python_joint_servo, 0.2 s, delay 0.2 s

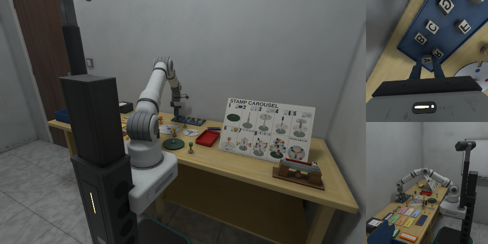R joints -20 52 72 0 56 61, 685 230 37, 0 0 -100, -65 -76 0, 29. Torso joints 452. Base. Camera -461 -494 518, 81 46 -37, 50 -86 1
arm.servo_j([-0.352, 0.912, 1.255, 0.001, 0.979, 1.061])
arm.gripper.move(0.029)
torso.move(0.452)
base.move(0.000, 0.000, 0.000)

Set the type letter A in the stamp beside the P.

arm.servo_j([-0.352, 0.925, 1.258, 0.001, 0.963, 1.060])
